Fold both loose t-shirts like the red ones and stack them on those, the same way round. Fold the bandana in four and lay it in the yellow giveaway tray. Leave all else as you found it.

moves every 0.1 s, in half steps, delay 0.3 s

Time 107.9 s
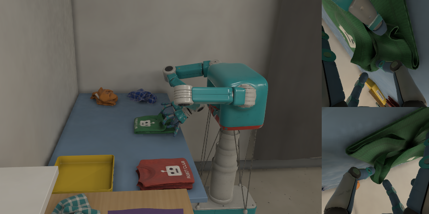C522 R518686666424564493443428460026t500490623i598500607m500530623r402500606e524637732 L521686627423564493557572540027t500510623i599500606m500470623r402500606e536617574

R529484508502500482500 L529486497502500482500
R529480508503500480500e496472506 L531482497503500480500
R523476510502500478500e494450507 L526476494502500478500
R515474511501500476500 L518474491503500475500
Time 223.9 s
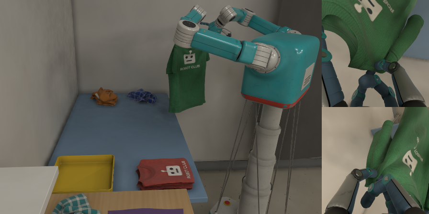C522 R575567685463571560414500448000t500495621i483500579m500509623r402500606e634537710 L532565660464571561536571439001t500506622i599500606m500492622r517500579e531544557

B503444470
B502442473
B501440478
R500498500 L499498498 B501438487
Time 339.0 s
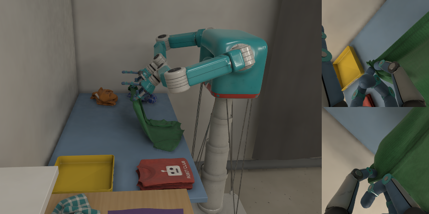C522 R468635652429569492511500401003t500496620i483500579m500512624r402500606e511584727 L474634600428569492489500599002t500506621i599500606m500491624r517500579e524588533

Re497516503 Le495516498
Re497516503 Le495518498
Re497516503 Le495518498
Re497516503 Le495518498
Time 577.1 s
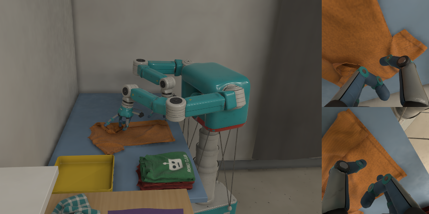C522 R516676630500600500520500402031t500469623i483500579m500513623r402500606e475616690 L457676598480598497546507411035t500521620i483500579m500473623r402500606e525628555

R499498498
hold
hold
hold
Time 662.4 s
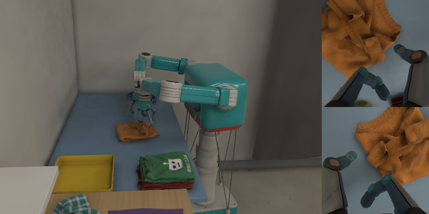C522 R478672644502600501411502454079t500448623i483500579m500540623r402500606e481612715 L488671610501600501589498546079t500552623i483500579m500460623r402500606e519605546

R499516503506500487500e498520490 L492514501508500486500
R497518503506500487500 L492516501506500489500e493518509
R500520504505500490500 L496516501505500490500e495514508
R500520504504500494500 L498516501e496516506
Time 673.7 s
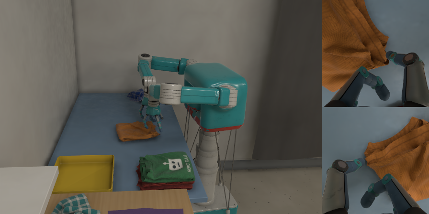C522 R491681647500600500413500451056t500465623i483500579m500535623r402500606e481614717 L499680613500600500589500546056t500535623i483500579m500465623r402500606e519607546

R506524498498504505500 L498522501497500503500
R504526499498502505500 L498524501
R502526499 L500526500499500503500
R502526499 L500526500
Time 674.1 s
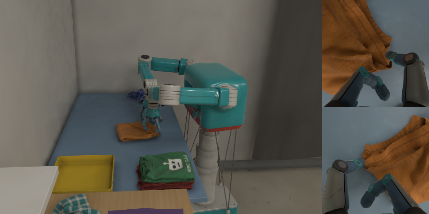C522 R492685646497600499412497453056t500465623i483500579m500535623r402500606e481616717 L498684613498600499589502546056t500535623i483500579m500465623r402500606e518609547

R502524499 L503524501
R502520499 L501520502
R503518501 L502518499
R501514502 L502512499
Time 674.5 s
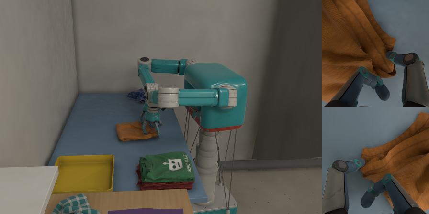C522 R492692646495600498412495454056t500465623i483500579m500535623r402500606e481621716 L498690613497600498589504546056t500535623i483500579m500465623r402500606e517613548

L503506501
R503504501
hold
hold
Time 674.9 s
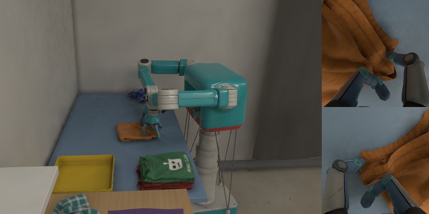C522 R492694646495600498412495454056t500465623i483500579m500535623r402500606e481622715 L498693613496600498589504546055t500534623i483500579m500466623r402500606e516615548

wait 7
Lt500490500m500509500
Lt500491503m500507502
Lt500490503m500507502
L502504499t500489502m500507502
Lt500485498m500508501
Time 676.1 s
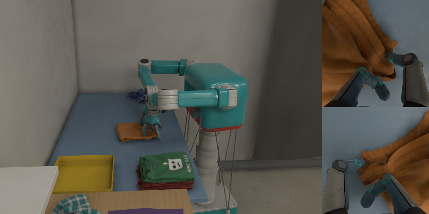C522 R492694646494600498412494454056t500465623i483500579m500535622r402500606e481622715 L498693613496600498589504546049t500529623i483500579m500468623r402500606e516615549

Lt500482496m500509500
Lt500484495m500511499
Lm500511498
Lm500511498
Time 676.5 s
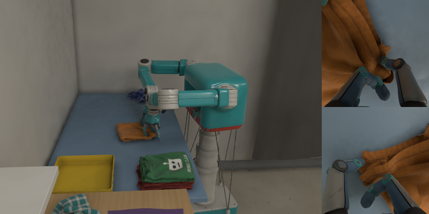C522 R492694646494600498412494454056t500465623i483500579m500535622r402500606e481622715 L498693613496600498588505546029t500513624i483500579m500471626r402500606e516614548

Lm500511498
Lm500511498
Lt500496497m500511498
Lt500495496m500511498
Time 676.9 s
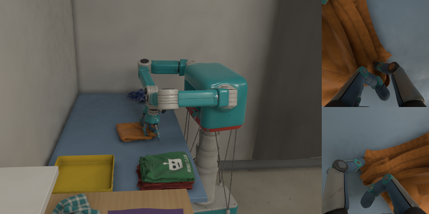C522 R492694646495600498412494454056t500465623i483500579m500535622r402500606e481622715 L498693613495600498588505546017t500505622i483500579m500474626r402500606e516614549

Lm500511498
Rt500505500m500495501 Lm500512497
Rt500510503m500493502 Lt500496497m500512497
Rt500510503 Lm500512497
Rt500512501m500493502 Lm500512497
Rt500516498m500493502 Lt500496498
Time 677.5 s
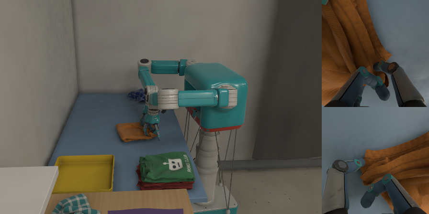C522 R492694646494600498412494454052t500468623i483500579m500534623r402500606e481622715 L498693613495600498588505546013t500504620i483500579m500478626r402500606e516614549

Rt500518496m500492501 Lm500513496
Rt500517495m500491500
Rm500490499 Lt500496498
Rm500489499 Lm500513496
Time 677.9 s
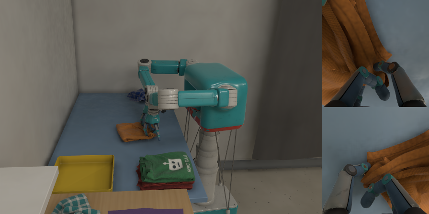C522 R492694645494600497412494454037t500481625i483500579m500532625r402500606e481622715 L498693613495600498588505546011t500504620i483500579m500479626r402500606e516614549

hold
Rm500489499
Rt500502498m500489499 Lm500513496
Rt500503497m500489498
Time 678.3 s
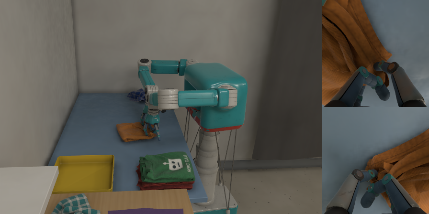C522 R492694645494600497412493454018t500497621i483500579m500528625r402500606e481622715 L498693613495600498588505546011t500504621i483500579m500480625r402500606e516614549

Rm500488498
Rt500503497m500488497 Lm500513495
Rm500488497
Rm500488497 Lm500513495
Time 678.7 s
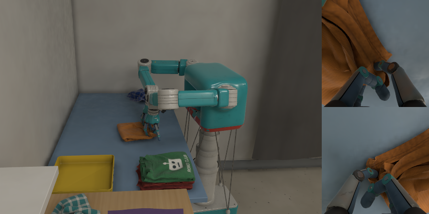C522 R492694645494600497412493454011t500498620i483500579m500523625r402500606e481622715 L498693613495600498588505546010t500504621i483500579m500481626r402500606e516614549

Rt500502499
Rm500488496
Rt500502499m500488496
Rm500488496
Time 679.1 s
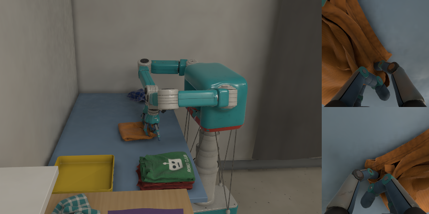C522 R492694645494600497412494454005t500498619i483500579m500517625r402500606e481622715 L498693613495600498588505546010t500505621i483500579m500482625r402500606e516614549

Rm500488496
hold
Rm500488495
Rm500487495
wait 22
R504500505 L504500499
R504496505 L504494499
R501496504m500487494 Lm500513495
Rm500487494 Lm500513495
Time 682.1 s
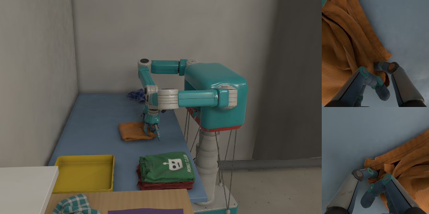C522 R492694646495600498412494454004t500497620i483500579m500515625r402500606e481622715 L498692613496600498588505546009t500505621i483500579m500482625r402500606e516614548

L503498501
Rm500487494 Lm500513495
L502498499
L502498499m500514494
Lm500508498
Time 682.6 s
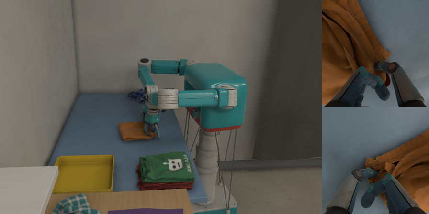C522 R492693646495600498412495454004t500496620i483500579m500514624r402500606e481622716 L498692613497600498589504546008t500505622i483500579m500484625r402500606e517614548

Lm500514494
hold
Lm500515493
hold
hold
hold
hold
hold
hold
hold
hold
Rm500495499
Rm500487494
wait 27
R500488500501502497500 L500488500501500497500
R497476499502502495500 L497476499503500497500
R495464498502500495500 L495464498503500497500
R492458497504498494500 L492458497503500497500
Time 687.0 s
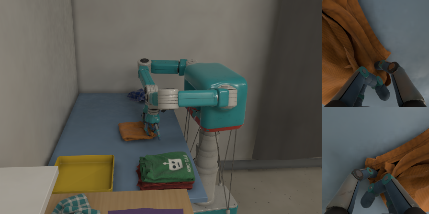C522 R492693646496600498411495454004t500496620i483500579m500513625r402500606e481621716 L498692613497600498589504546008t500506622i483500579m500485625r402500606e517614548

R492454497 L490454497
R492452497 L490454497e506472498
R490454497e503470501 L490454497e506468500
R488456496 L490458497
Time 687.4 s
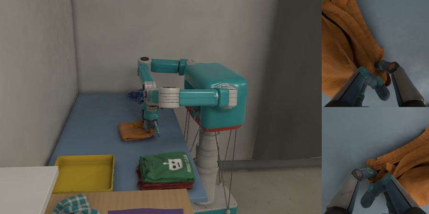C522 R490686645500600501411500454004t500496620i483500579m500513625r402500606e481617715 L497684612500600500589500546007t500506622i483500579m500485625r402500606e518610546

R490462495 L490464497
R493472498 L492472497499500498500
R496482500 L495482498
hold
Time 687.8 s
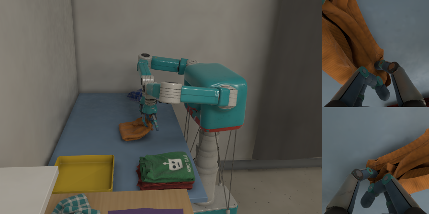C522 R488677645500600501411500454004t500496620i483500579m500513625r402500606e481612715 L494676612499600500589500546007t500506622i483500579m500485625r402500606e519605546

hold
hold
L503498501
hold
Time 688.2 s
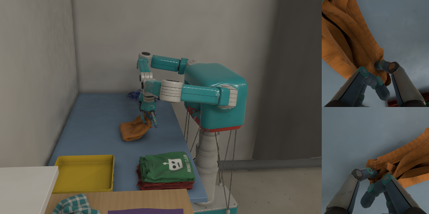C522 R487674644500600501411500454004t500496620i483500579m500513625r402500606e481611715 L493673611500600500589500546007t500506622i483500579m500485625r402500606e519604546

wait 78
R496482500 L495482498
R489466498500498500500 L489466498500498500500
R485454499 L486452497501496502500
R485448499500498500500 L488446496501496502500
R489438498500496500500 L490438497500496500500
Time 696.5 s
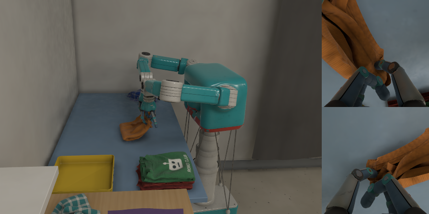C522 R486672644500600501411500453004t500496620i483500579m500513625r402500606e482609715 L492671611500600500589500546007t500506622i483500579m500485625r402500606e519602546

R493434498 L493436498
R497428499 L497428499
R503426501 L504424499
R513420501 L513420501e516456502
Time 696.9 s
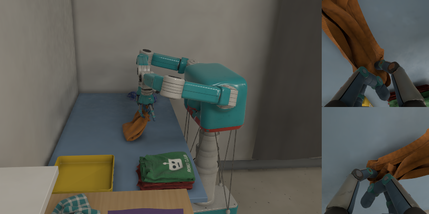C522 R483662644500600501412501452004t500496620i483500579m500513625r402500606e482605716 L490661610500600500587500549007t500506622i483500579m500485625r402500606e521598546

R522420502 L523420504
R529424504 L530422505
R533432507e516458502 L534430504
R537440507 L536440505
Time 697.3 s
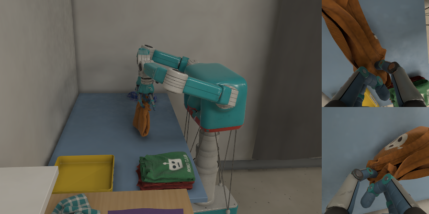C522 R484644644500600501413501451004t500496620i483500579m500513625r402500606e485595715 L491643610500600500587500549007t500506622i483500579m500485625r402500606e524588546

R542448507 L542448507500498500500
R546456508 L544456509
R547464510 L545464510
R542470509 L542470509
